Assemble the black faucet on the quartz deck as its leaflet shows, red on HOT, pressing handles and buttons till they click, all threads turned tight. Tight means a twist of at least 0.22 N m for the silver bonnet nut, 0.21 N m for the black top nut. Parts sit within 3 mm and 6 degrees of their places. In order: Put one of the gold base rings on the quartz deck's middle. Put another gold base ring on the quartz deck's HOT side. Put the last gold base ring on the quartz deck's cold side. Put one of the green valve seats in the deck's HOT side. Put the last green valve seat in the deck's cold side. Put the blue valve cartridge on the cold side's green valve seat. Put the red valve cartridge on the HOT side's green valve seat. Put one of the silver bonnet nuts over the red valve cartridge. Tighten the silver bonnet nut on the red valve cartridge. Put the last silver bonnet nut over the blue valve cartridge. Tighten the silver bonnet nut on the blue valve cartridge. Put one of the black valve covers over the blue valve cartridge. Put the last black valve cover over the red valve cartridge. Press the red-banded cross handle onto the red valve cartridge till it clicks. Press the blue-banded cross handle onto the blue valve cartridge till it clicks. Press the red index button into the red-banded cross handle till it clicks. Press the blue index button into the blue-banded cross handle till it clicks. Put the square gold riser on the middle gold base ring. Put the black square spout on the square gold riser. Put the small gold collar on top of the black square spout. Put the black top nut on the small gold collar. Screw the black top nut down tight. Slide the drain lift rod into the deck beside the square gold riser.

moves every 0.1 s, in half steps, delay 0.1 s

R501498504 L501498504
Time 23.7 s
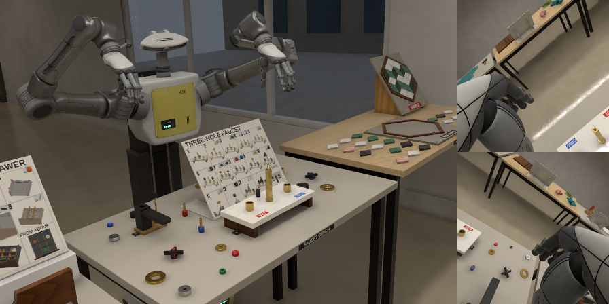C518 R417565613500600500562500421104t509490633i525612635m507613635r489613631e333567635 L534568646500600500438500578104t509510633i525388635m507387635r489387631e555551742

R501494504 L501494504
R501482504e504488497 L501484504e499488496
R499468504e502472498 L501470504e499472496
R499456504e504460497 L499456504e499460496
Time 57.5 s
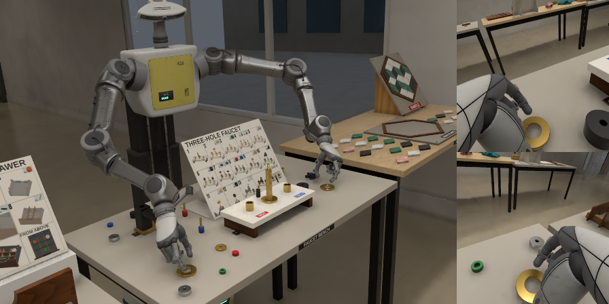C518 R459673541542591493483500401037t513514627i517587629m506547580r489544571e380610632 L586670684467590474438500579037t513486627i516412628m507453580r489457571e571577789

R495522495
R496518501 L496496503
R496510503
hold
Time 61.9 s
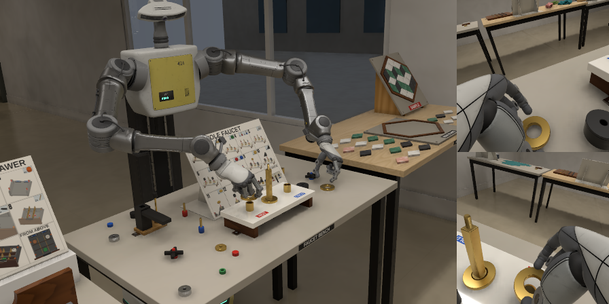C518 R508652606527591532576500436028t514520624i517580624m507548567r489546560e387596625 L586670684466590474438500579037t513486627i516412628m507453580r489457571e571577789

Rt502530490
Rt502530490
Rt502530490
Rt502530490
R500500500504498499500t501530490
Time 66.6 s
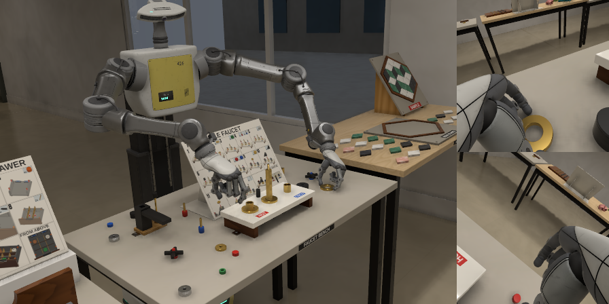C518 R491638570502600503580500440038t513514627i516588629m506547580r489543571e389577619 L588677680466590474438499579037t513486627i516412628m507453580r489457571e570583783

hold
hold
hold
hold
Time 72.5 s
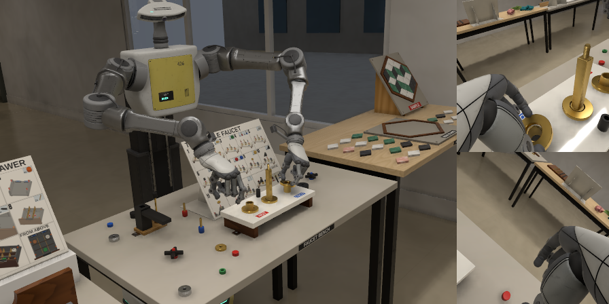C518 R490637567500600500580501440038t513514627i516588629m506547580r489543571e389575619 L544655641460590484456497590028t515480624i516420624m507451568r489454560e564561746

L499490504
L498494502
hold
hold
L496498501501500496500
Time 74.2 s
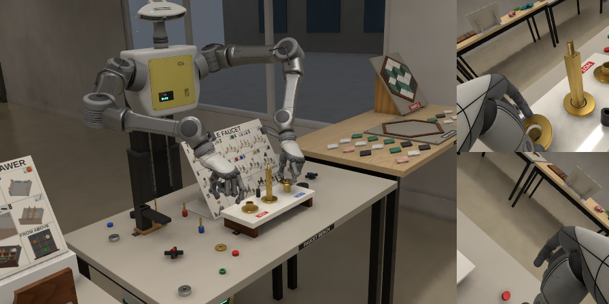C518 R490637567500600500580500440038t513514627i516588629m506547580r489543571e389575619 L543654641478597489456500590028t515480624i516420624m507451568r489454560e559550737

hold
hold
hold
L499498504
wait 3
L501498504
L501500504
L501504504
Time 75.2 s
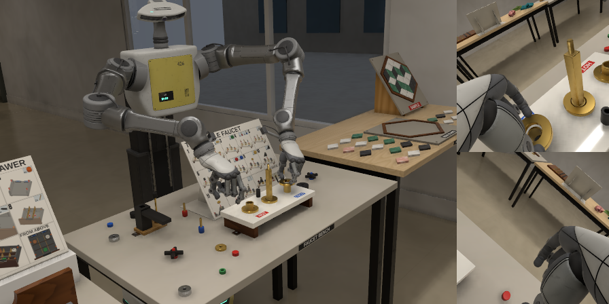C518 R490637567500600500580500440038t513514627i516588629m506547580r489543571e389575619 L543655642478597489456500590028t515480624i516420624m507451568r489454560e559550737

L500506502
L498506502
L498504502
L500502502
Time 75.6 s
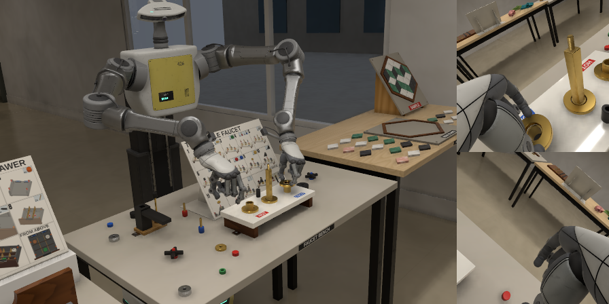C518 R490637567500600500580500440038t513514627i516588629m506547580r489543571e389575619 L543656642478597489456500590028t515480624i516420624m507451568r489454560e559551737

hold
hold
L498514502
L498530502
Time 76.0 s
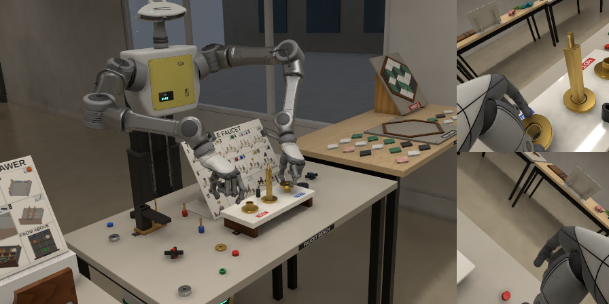C518 R490637567500600500580500440038t513514627i516588629m506547580r489543571e389575619 L543657642478597489456500590028t515480624i516420624m507451568r489454560e559552737

L498528502
L500516502
L499508504
hold
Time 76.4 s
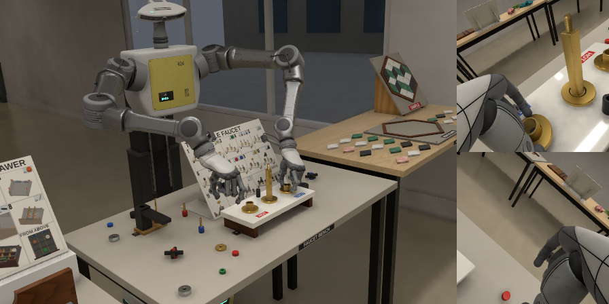C518 R490637567500600500580501440038t513514627i516588629m506547580r489543571e389575619 L543662641478597490456500590028t515480624i516420624m507451568r489454560e559558737

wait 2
Lt504477494i504522491
Lt501492499i501508498
Lt500501500i500499500
hold
Lt500502500i500499500
Li500498500
Lt499504500i499496501
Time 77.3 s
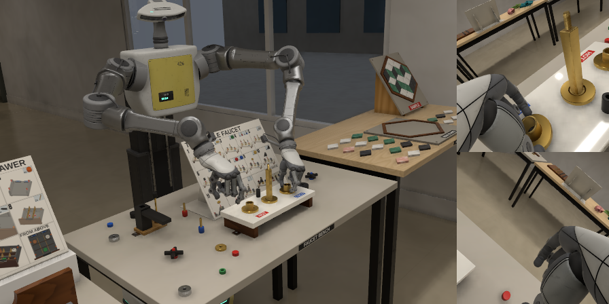C518 R490637567500600500580500440038t513514627i516588629m506547580r489543571e389575619 L543663642478597489456500590030t514481624i516419624m507451568r489454560e559558737

Lt499506504i500492505m500501504r500501503
L500498502i500492506m500502507r500502506
Lt499502503i500497503m500502508r500503507
L498496502t500499500i500501500m500501508r500502507
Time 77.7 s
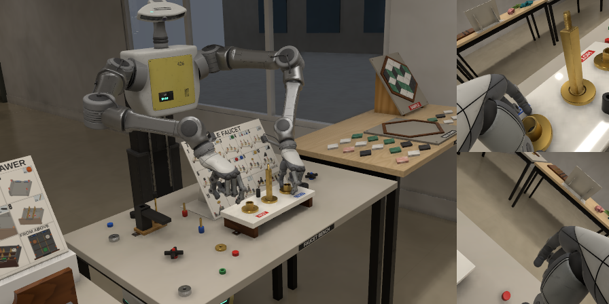C518 R490637567500600500580500440038t513514627i516588629m506547580r489543571e389575619 L543663642478597489456500590038t513486627i516411629m507453573r489455564e559558737

L498484502t500500499i500502499
L500466502r500500503
L500450502t500501500m500499502
L499444504r500500501
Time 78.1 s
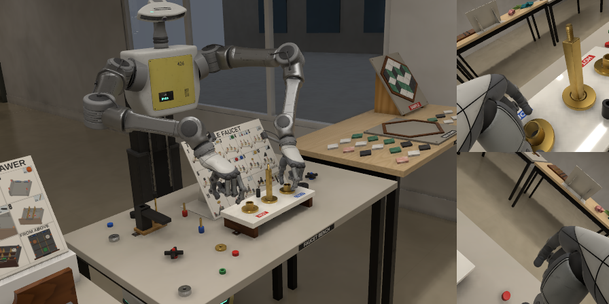C518 R490637567500600501580501440038t513514627i516588629m506547580r489543571e389575619 L543658642478597489456500590037t513486626i516412628m507453579r489457570e560555737

L501434504e488436490
L500428502e487432492
L498440500
L498458502
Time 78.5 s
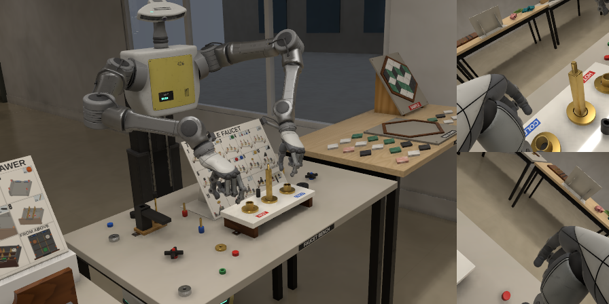C518 R490637567500600500580500440038t513514627i516588629m506547580r489543571e389575619 L543644642478597489456500590037t513486627i516412628m507453580r489457571e559542738

L500478502
hold
hold
hold
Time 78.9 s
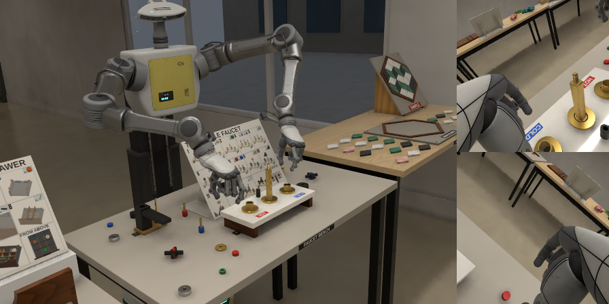C518 R490637567500600500580500440038t513514627i516588629m506547580r489543571e389575619 L543640642478597489456500590037t513486627i516412628m507453580r489457571e558536738

hold
B507498504
L499498504 B518494511
B527491517
B530490518
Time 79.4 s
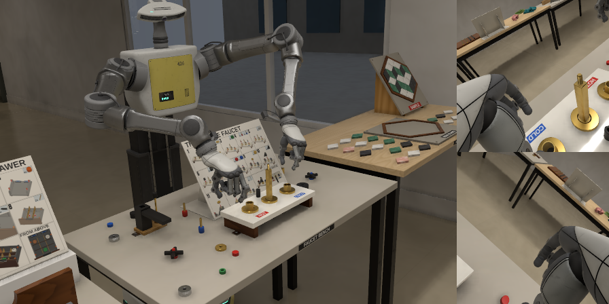C518 R494636566500600500581500441038t513514627i516588629m506547580r489543571e393575615 L546639641479597489454501589037t513486627i516412628m507453580r489457571e559536737

B527491516
B519494512
hold
R492486513498500498500
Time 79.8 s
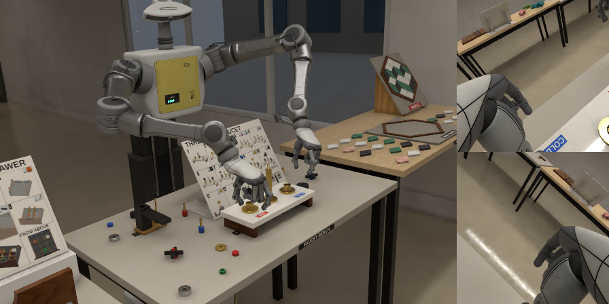C518 R509639557499600501583501445038t513514627i516588629m506547580r489543571e404575603 L557642634479597489450499587037t513486627i516412628m507453580r489457571e565536733

hold
hold
hold
hold
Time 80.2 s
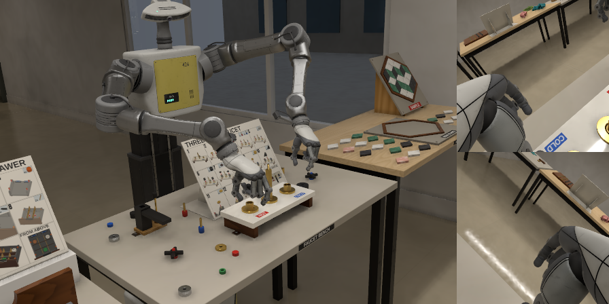C518 R508636559500600500584500445038t513514627i516588629m506547580r489543571e404575603 L556640636479597488450500587037t513486627i516412628m507453580r489457571e565536733

hold
hold
hold
hold
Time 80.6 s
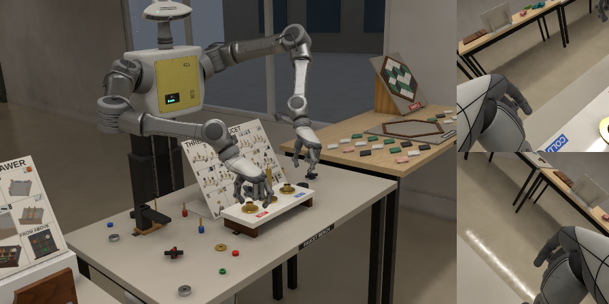C518 R509637558500600500584500445038t513514627i516588629m506547580r489543571e404575603 L557640635479597488450500587037t513486627i516412628m507453580r489457571e565536733

R484514490500498500500
R468530479500494500500
R450546468500492500500
R439556459500490500500
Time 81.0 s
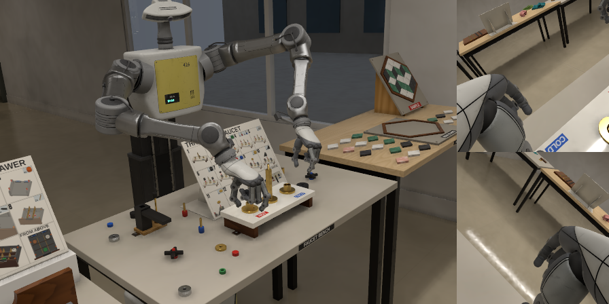C518 R505640556500600500585500447038t513514627i516588629m506547580r489543571e402576603 L557641636479597488450500587037t513486627i516412628m507453580r489457571e565536733

R430562455500490500500
R432560454500490500500
R434560456500490500500
R441556459498490500500
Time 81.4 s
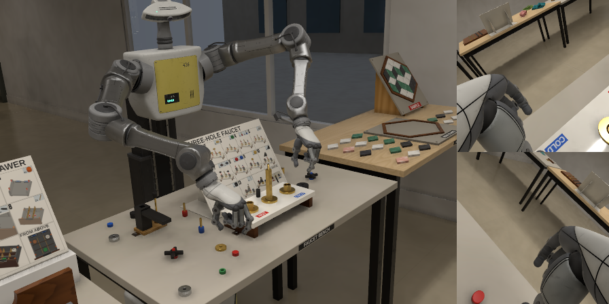C518 R491654546500600501589501454038t513514627i516588629m506547580r489543571e397581604 L556640636479597488450500587037t513486627i516412628m507453580r489457571e565536733

R452542469498492500500
R467528481
R485510492500498500500
R496500501
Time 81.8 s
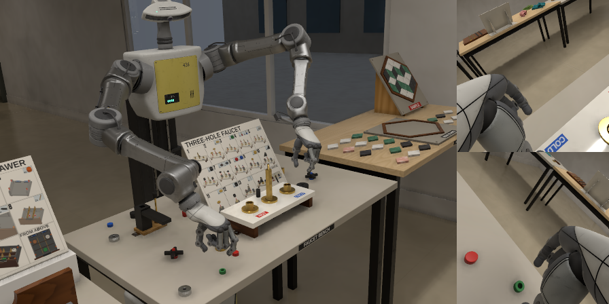C518 R481664538500600500591500459038t513514627i516588629m506547580r489543571e396586605 L556640635479597488450500587037t513486627i516412628m507453580r489457571e565536733

hold
R499496504498500500500
hold
hold
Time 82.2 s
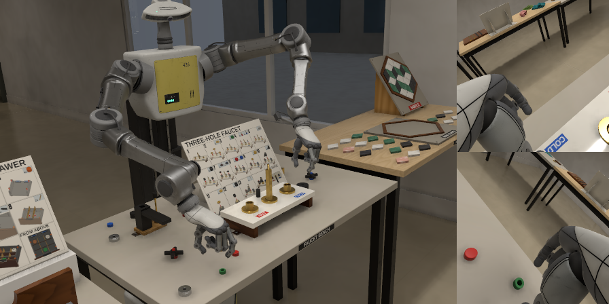C518 R480665538500600500591500459038t513514627i516588629m506547580r489543571e396586605 L556640636479597488450500587037t513486627i516412628m507453580r489457571e565536733

hold
hold
R501496506
R501496508
hold
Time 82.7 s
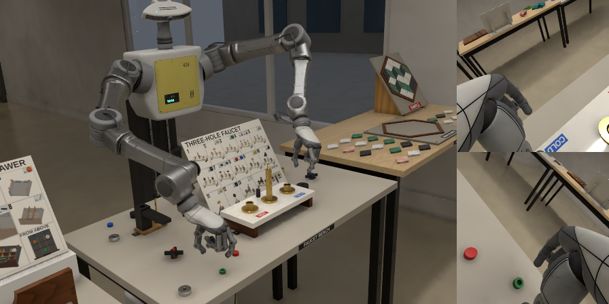C518 R480665538500600500591500459038t513514627i516588629m506547580r489543571e396586605 L556640636479597488450500587037t513486627i516412628m507453580r489457571e565536733

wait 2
R501496504t500500501i500501501
Rt499495504i500507504
Rt497487507i500515507
R499496504t496482506i500517506
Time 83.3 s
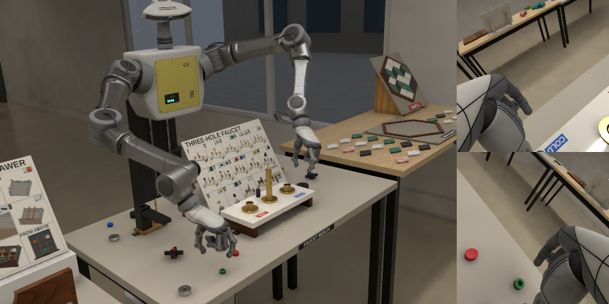C518 R480665538500600500591500459043t512511630i516593631m506547580r489543571e396586605 L556640636479597488450500587037t513486627i516412628m507453580r489457571e565536733

Rt497482502i501513502
Ri501509499
hold
hold
hold
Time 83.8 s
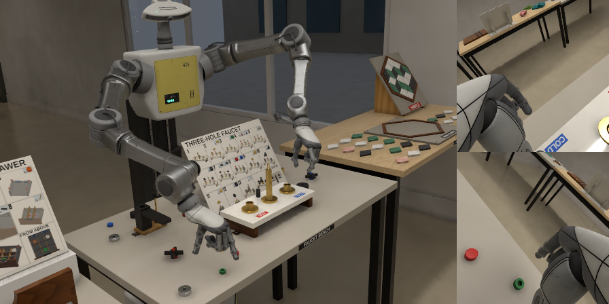C518 R480664538500600500591500459073t509490633i517612635m506547580r489543571e396586605 L556640636479597488450500587037t513486627i516412628m507453580r489457571e565536733

R501498504t501504501i500496501
R503502504t501508501i499493501
R502502502t502510500i500491500
R502502502t502510500i500493499
R500502502t501509500
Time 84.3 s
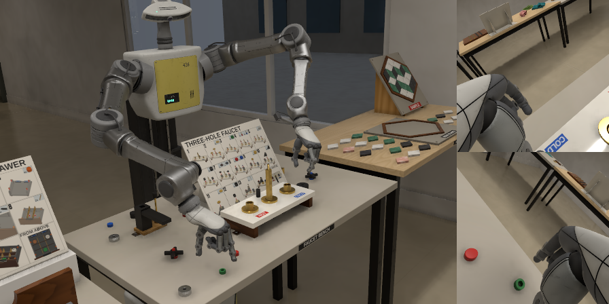C518 R481665538500600500591500459058t510500634i516601637m507547580r489543571e397587605 L556640636479597488450500587037t513486627i516412628m507453580r489457571e565536733

R501502504t502509500i500495499
R503502504t502510500i500493500
R503502504t502510500i500490500
R502502502t502510500i500489500
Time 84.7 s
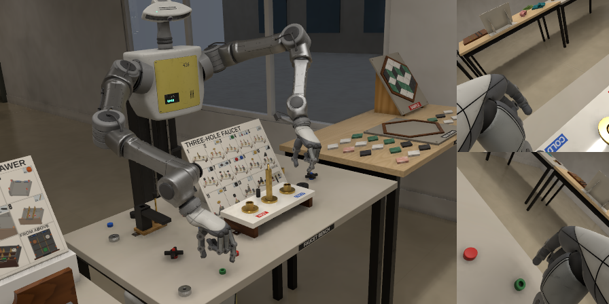C518 R481667537500600500591500459043t512511634i516593635m507547580r489543571e398587605 L556640636479597488450500587037t513486627i516412628m507453580r489457571e565536733

R502502502t502510500i500489500
R503502504t502508500i500489500
R501500504t501507500i500489500
R500502502t501506500i500495500
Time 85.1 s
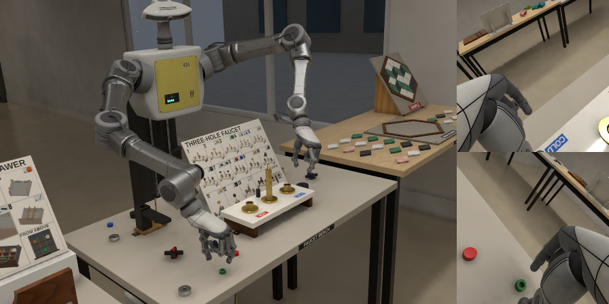C518 R482668537500600500591500459025t514522634i517579635m507547580r489543571e400588606 L556640636479597488450500587037t513486627i516412628m507453580r489457571e565536733

R502502502t500501500i500496500
R503502504t500502500
R503502504t500503499i500495499
R503502504t501514497i502485496m500500497r500501498
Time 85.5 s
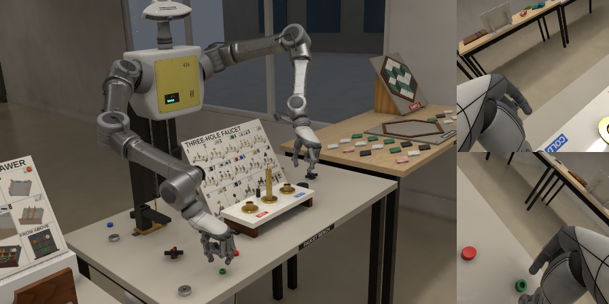C518 R483669537500600500591500459019t514526634i517575636m507547580r489543571e402589606 L556640636479597488450500587037t513486627i516412628m507453580r489457571e565536733

R503500504t500501500i499500500m500500501r500500501
R501502504t500506499i500495499m500500499r500500499
R500502502t499494502i499508502m500500502r500500501
R500502502
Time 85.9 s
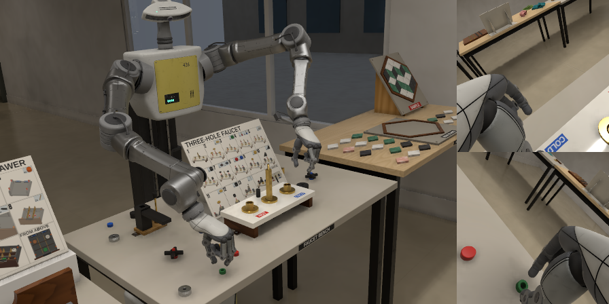C518 R483670536500600500591500459009t516533633i517568634m507547579r489543571e403590607 L556640636479597488450500587037t513486627i516412628m507453580r489457571e565536733

R503502504t499495501r500500501
R501502504i499502500
R501502504
R501504504
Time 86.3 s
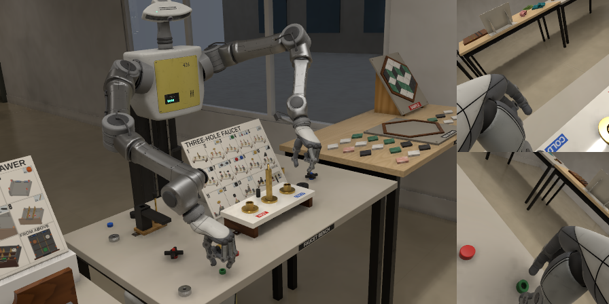C518 R484672536500600500591500459016t515528634i517573635m507547580r489544571e405591607 L556640636479597488450500587037t513486627i516412628m507453580r489457571e565536733

R501506504
R501514504
R501520506
R499512504
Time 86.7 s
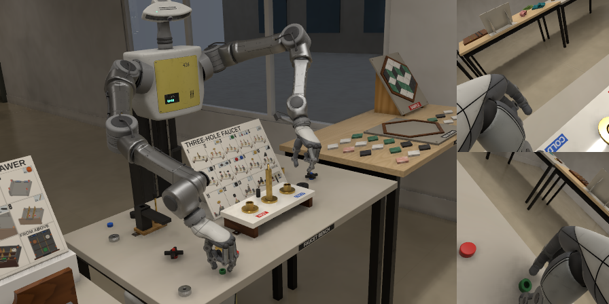C518 R484675536500600500591500459016t515528634i516573635m507547580r489544571e408592608 L556640636479597488450500587037t513486627i516412628m507453580r489457571e565536733

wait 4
Ri500501501
hold
R497496507
hold
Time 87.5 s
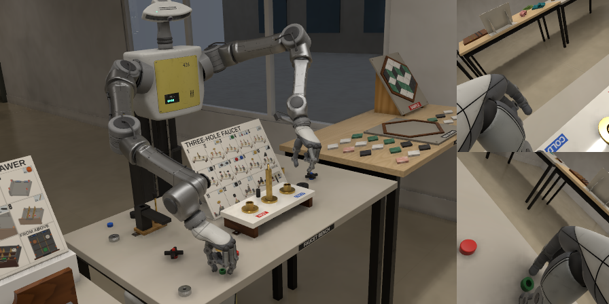C518 R484676536500600500591500459016t515527634i517573636m507547580r489544571e410594609 L556640636479597488450500587037t513486627i516412628m507453580r489457571e565536733

hold
hold
Rt501503500i500495500
Rt501505500i500493499
hold
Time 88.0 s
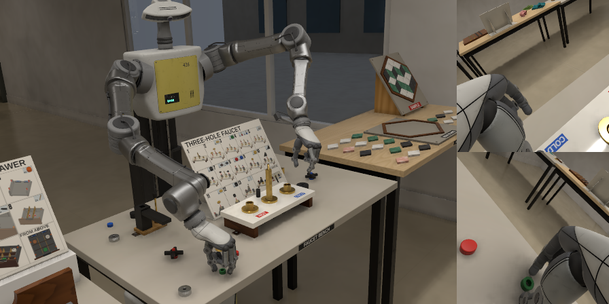C518 R484676536500600500591500459015t515529634i516573636m507547580r489544571e409594609 L556640636479597488450500587037t513486627i516412628m507453580r489457571e565536733

Rt501504500i501493499
Rt500503500i500496500
Rt500504500i500496500
Rt500501500i500499500
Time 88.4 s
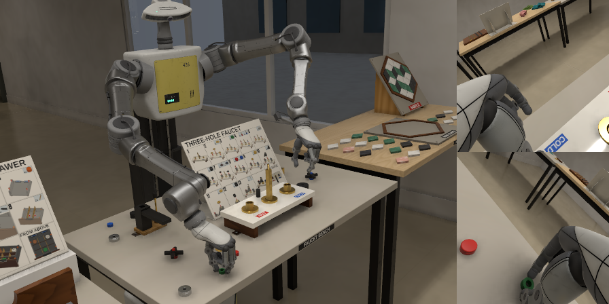C518 R484676536500600500591500459007t516533634i517566636m507547580r489544571e409594609 L556640636479597488450500587037t513486627i516412628m507453580r489457571e565536733

Rt500505498i501495498m500500498r500500498
Rt500506498i501494498m500500496r500500497
Rt501508498i501492498r500500497
Rt500507498m500500497r500500497
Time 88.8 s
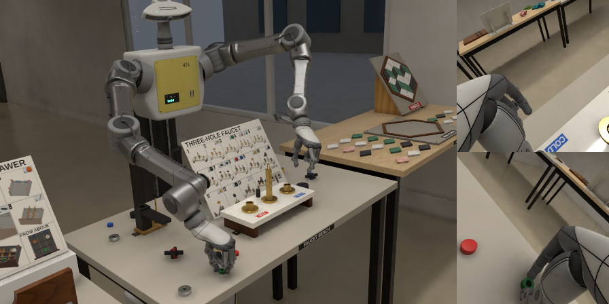C518 R484676536500600500591500459006t516534634i517565635m507547578r489544569e409594609 L556640636479597488450500587037t513486627i516412628m507453580r489457571e565536733

Rt500507498m500500497r500500497
Rt500507499m500500497r500500497
Rt500507499m500500497r500500497
R499488504t500507499m500500497r500501497e510490498
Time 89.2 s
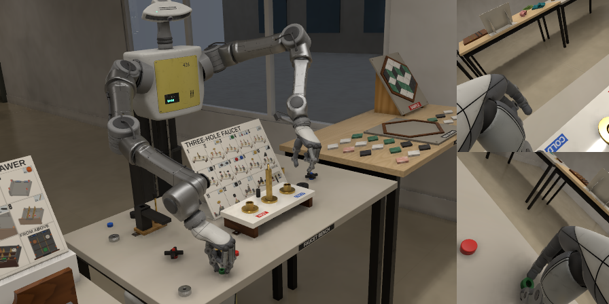C518 R484676536500600500591500459006t516534634i517564635m507547574r489544566e409594609 L556640636479597488450500587037t513486627i516412628m507453580r489457571e565536733

R499472504
R500454510t500507498m500500497r500501498
R502446522500502500500
R508438537500504500500
